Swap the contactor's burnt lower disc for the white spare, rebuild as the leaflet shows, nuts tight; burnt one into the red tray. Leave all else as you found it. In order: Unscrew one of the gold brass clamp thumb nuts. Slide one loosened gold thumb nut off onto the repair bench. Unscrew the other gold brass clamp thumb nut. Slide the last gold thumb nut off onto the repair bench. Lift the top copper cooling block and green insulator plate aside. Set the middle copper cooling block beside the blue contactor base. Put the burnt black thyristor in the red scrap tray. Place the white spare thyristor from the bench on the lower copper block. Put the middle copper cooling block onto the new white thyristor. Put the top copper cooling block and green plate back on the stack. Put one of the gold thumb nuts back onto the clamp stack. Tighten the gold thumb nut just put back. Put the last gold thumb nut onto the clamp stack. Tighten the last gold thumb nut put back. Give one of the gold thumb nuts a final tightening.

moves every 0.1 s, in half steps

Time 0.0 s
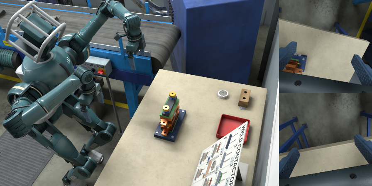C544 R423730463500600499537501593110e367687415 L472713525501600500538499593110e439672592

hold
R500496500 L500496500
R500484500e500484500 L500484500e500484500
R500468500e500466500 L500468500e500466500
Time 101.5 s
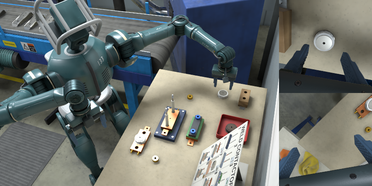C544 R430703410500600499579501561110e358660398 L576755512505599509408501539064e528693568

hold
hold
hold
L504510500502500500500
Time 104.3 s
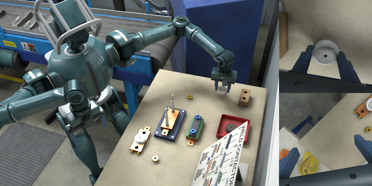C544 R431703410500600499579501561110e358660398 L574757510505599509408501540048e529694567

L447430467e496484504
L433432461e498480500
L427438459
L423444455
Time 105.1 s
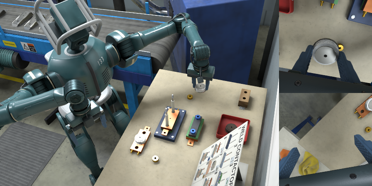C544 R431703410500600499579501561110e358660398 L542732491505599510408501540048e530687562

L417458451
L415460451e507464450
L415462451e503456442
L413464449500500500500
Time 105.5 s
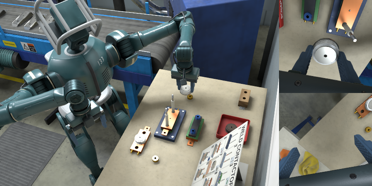C544 R431703410500600499579501561110e358660398 L523723480505599510408501540048e532679551

L417470451
L425478457
L437486463
L458496473
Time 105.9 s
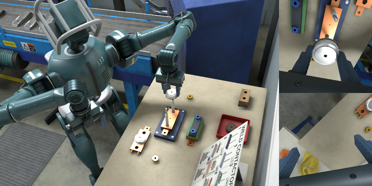C544 R430703410500600499579501561110e358660398 L508719471505599510408501540048e531672538

L476508486
L490518494
L498520498
L500512500
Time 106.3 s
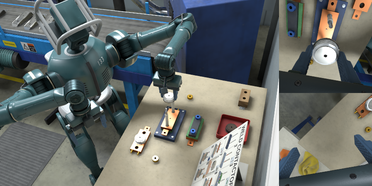C544 R431703410500600499579501561110e358660398 L506723470505599510408500540048e531672535

hold
hold
L500510500
L500524502e500502500
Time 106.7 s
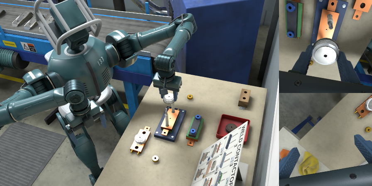C544 R430703410500600499579501561110e358660398 L506725470505599510408500540048e532673535

L502542502
L502556500
L500566500
L500568500
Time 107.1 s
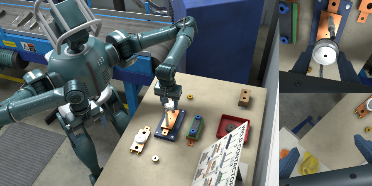C544 R431703410500600499579501561110e358660398 L506738470505599510408500540048e533677534

L500568500
L500568500
L500560500e502516490
L500548500
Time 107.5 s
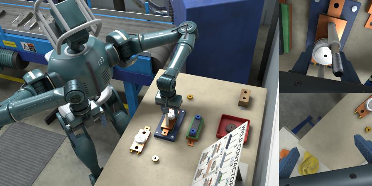C544 R431703410500600499579501561110e358660398 L506752470505599510408500540048e534682533

L498534500
L498522500
L500510500
hold
hold
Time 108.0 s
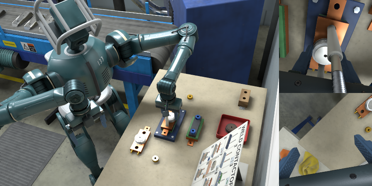C544 R430703410500600499579501561110e358660398 L506756470504599509408500540048e534684532

L500504500502500498517
hold
hold
L500500502
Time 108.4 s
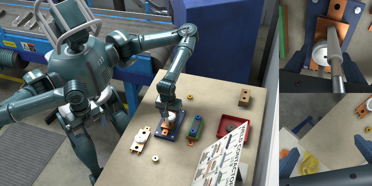C544 R430703410500600499579501561110e358660398 L506756470505599510408501540065e534684531

L500498502
L500488500
L500474498
L500450498
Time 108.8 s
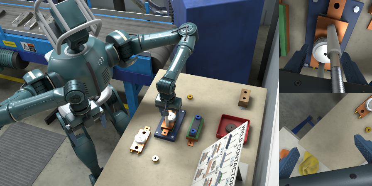C544 R431703410500600499579501561110e358660398 L506754470505599510408501540065e534683531

L498428498498500500503
L492410496
L486402492e488456496
L476406486e484450482
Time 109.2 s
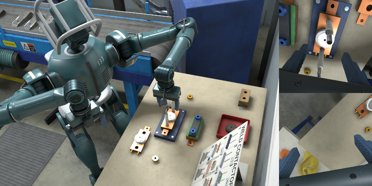C544 R431703410500600499579501561110e358660398 L504735469505599509408501540068e532676533

L464420479
L454446473
L447472469
L439502461
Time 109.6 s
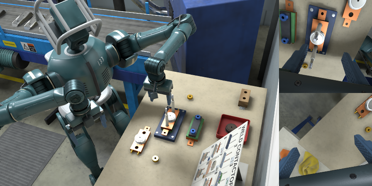C544 R431703410500600499579501561110e358660398 L495722463506599510408501540068e529668524

L429528457
L427550457
L431566457e473510420
L439578461e473518426
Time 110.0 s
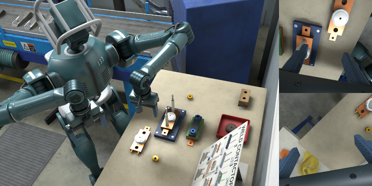C544 R430703410500600499579501561110e358660398 L479732454505599510408501540068e524668506

L445584467e473528430
L458582475
L472574482
L486554492500498500500
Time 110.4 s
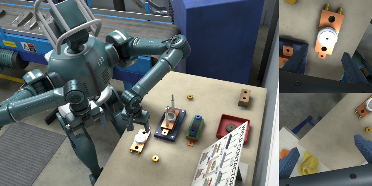C544 R430703410500600499579501561110e358660398 L470750448505599510408501540068e519675493

L496534498
L500516500
hold
hold
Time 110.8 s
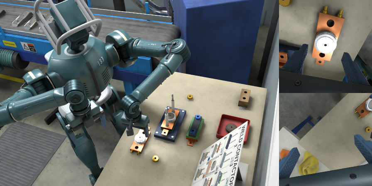C544 R430703410500600499579501561110e358660398 L469754448505599510408501539068e519678492

hold
hold
L502508498
L502518498498500502500
L500534498
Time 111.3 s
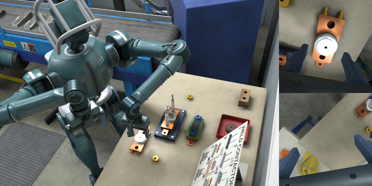C544 R430703410500600499579501561110e358660398 L469757447504599509408500539068e519679492

L500546500500500500500
L500550500
L500544500
L502532500
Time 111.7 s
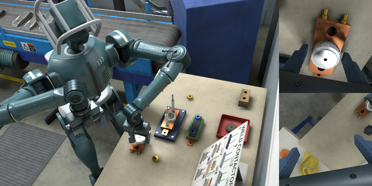C544 R430703410500600499579501561110e358660398 L469767447504599510408500539068e519684490

L500520500
L500510500
hold
hold
hold
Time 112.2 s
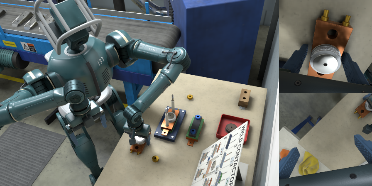C544 R430703410500600499579501561110e358660398 L469769447504599510408500539068e519686489

L500500500500500500460
L500500500500500500460
L500500500500500500460
L500500500500500500460
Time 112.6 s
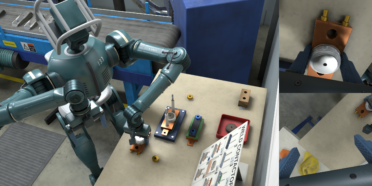C544 R430703410500600499579501561110e358660398 L469769447504599510408500539054e519686489

L500500500500500500490
L500500500500500500490
L500494500500500500490
L500486500
L500468500500500498500
L500446500e498462508
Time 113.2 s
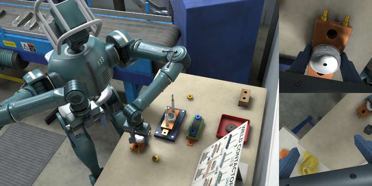C544 R431703410500600499579501561110e358660398 L469765447505599510408501539053e519685489

L502422502
L508408504
L516408508
L522412514
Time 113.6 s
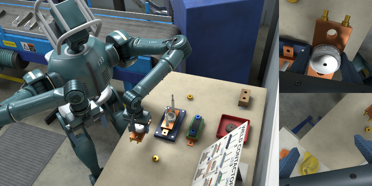C544 R431703410500600499579501561110e358660398 L472747449505599510408501539053e520675495

L530412519
L536416523
L544422527500500502500
L549428531
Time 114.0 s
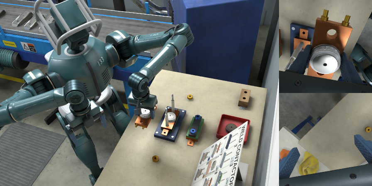C544 R431703410500600499579501561110e358660398 L481730454505599510408500539053e524669507

L557436535e517482566
L561444537e517486568
L565454539e517498568
L569466541e517508570
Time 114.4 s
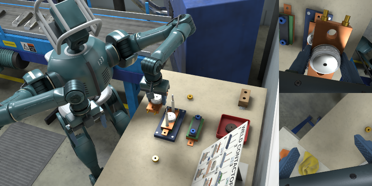C544 R431703410500600499579501561110e358660398 L495720463505599510408500539053e528667522

L565482539e515514564
L553496533e511516550
L536512523e507514534
L520524512
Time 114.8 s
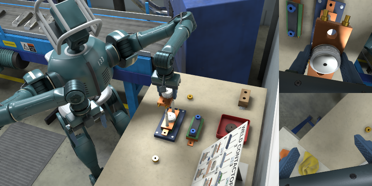C544 R431703410500600499579501561110e358660398 L505721470505599510408501539053e531670534

L510528504
L502522502
L500510500
hold
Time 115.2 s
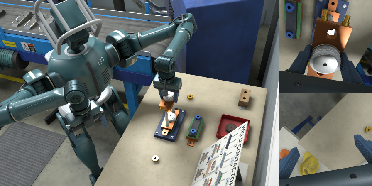C544 R431703410500600499579501561110e358660398 L506726470505599510408501539053e532673535

hold
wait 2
L498506500
L498518500
L500528500502500500500
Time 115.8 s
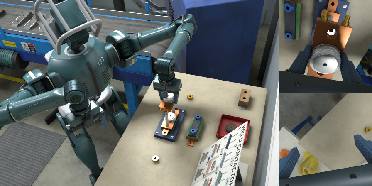C544 R431703410500600499579501561110e358660398 L506729470505599510408501539053e532674535

L500534500
L498532500
L498528502
L500524500
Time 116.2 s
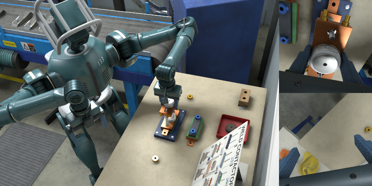C544 R431703410500600499579501561110e358660398 L506737470505599510408500539053e533677534

L500522500
L498522500
L498518502
L500508502
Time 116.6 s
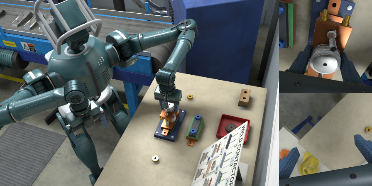C544 R431703410500600499579501561110e358660398 L506743470505599510408500539053e533680533

hold
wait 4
L498492500
hold
hold
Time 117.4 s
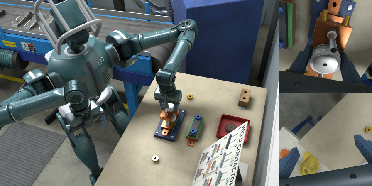C544 R431703410500600499579501561110e358660398 L506743470505599510408500539053e533680533

hold
L500504498
L500516498e500502496
L500528500e500504494
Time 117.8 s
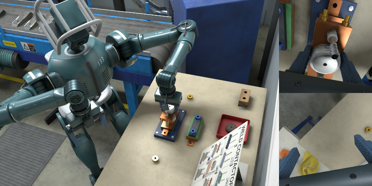C544 R431703410500600499579501561110e358660398 L506746470505599510408500539053e533681533

L500532500e502510496
L498526500e502510496
L498516500e502506498
L498506500e500502496
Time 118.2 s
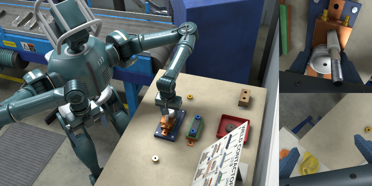C544 R431702410500600499579501561110e358660398 L506752470505599510408500539053e534683532

hold
L500498500500500500500
hold
L500504502500500500514
hold
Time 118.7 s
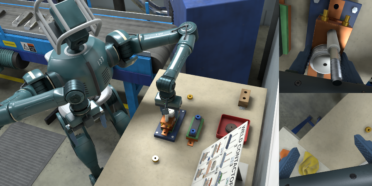C544 R430703410500600499579501561110e358660398 L506752470505599509408501539058e534683532

hold
hold
L500498500
L500490500
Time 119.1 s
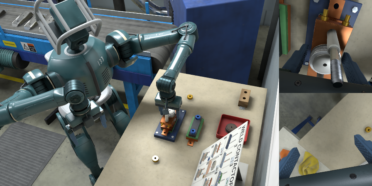C544 R430703410500600499579501561110e358660398 L506752470505599510408501539067e534683532

L500478500
L500460500
L500446498
L506444496
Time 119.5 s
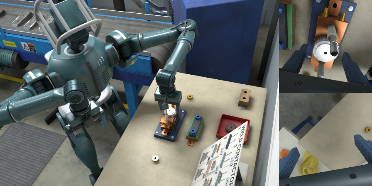C544 R430703410500600499579501561110e358660398 L506743469505599510408501539067e533680533

L514454494498500500500
L530468487496500502500
L546482479496500504500e500496510
L565500471494500504500e500500506
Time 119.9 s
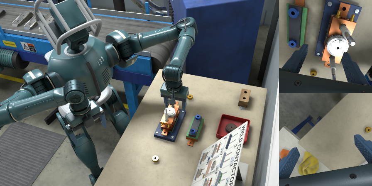C544 R430703410500600499579501561110e358660398 L514737466503600507408500539067e533678535

L579516465492500502500
L581532465492500502500
L573540467492500502500
L552540477494500502500
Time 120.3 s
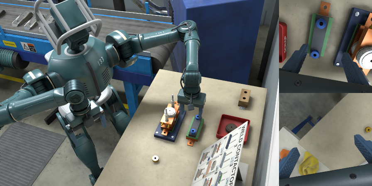C544 R431703410500600499579501561110e358660398 L530744459501600501408500539067e534682534

L532538487496500500500
L514532492
L504524498498500500500
L500512500
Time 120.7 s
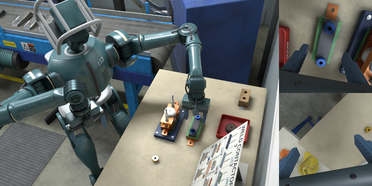C544 R430703410500600499579501561110e358660398 L533750458500600500408500539067e534685533

hold
hold
L500510500
L502524502
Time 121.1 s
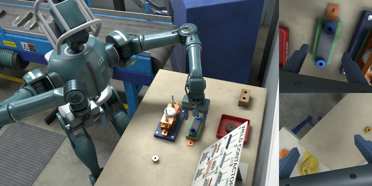C544 R430703410500600499579501561110e358660398 L533752458501600499408501539067e534686533

L502544502
L502556502
L500560500
L500554500
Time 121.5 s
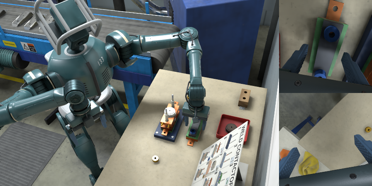C544 R431703410500600499579501561110e358660398 L533764458500600500408500539067e535690532

L500540500
L500526500e500504496
L500512500e500500498
Le500500500
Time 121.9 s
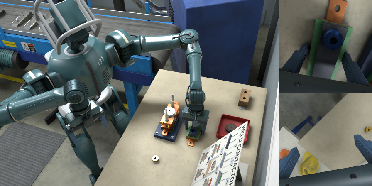C544 R431703410500600499579501561110e358660398 L533768458500600499408501539067e535692531

L500500500
hold
L500500500500500500460
L500500500500500500460
L500500500500500500460
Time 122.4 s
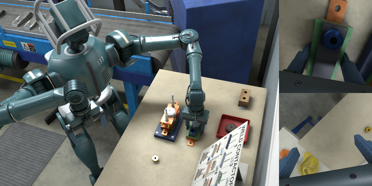C544 R430703410500600499579501561110e358660398 L534769458500600499408501539054e535692531

L500500500500500500460
L500498500500500500490
L500492500500500500490
L500480500500500500490
L500458500
